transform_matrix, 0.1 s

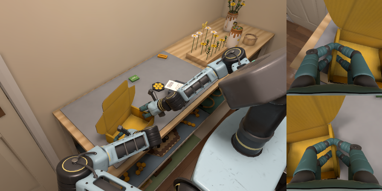R 529 -146 72, 70 17 -69, 9 -98 -15, 0, tips 20 -6 128, 19 3 129, -19 11 131, -19 -8 131. L 478 63 73, 70 18 -69, 39 -91 16, 0, tips 19 4 129, 19 -5 130, -19 -11 131, -19 8 130. Base. Camera 40 360 846, 51 -52 -69, -72 -70 0
right matrix: 0.709 0.090 0.699 0.529 -0.044 -0.984 0.171 -0.146 0.704 -0.153 -0.694 0.072; gripper: 0.000; thumb: 0.020 -0.006 0.128; index: 0.019 0.003 0.129; middle: -0.019 0.011 0.131; ring: -0.019 -0.008 0.131
left matrix: 0.600 0.385 0.701 0.478 0.377 -0.909 0.177 0.063 0.706 0.158 -0.690 0.073; gripper: 0.000; thumb: 0.019 0.004 0.129; index: 0.019 -0.005 0.130; middle: -0.019 -0.011 0.131; ring: -0.019 0.008 0.130
base: 0.000 0.000 0.000

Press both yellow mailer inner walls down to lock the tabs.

right matrix: 0.709 0.291 0.643 0.549 0.097 -0.942 0.320 -0.153 0.699 -0.165 -0.696 0.070; thumb: 0.018 0.021 0.111; index: 0.019 -0.034 0.096; middle: -0.019 -0.033 0.095; ring: -0.019 0.033 0.095
left matrix: 0.516 0.568 0.642 0.455 0.498 -0.808 0.314 0.041 0.697 0.158 -0.699 0.073; thumb: 0.018 -0.022 0.110; index: 0.019 0.033 0.096; middle: -0.019 0.032 0.095; ring: -0.019 -0.033 0.095
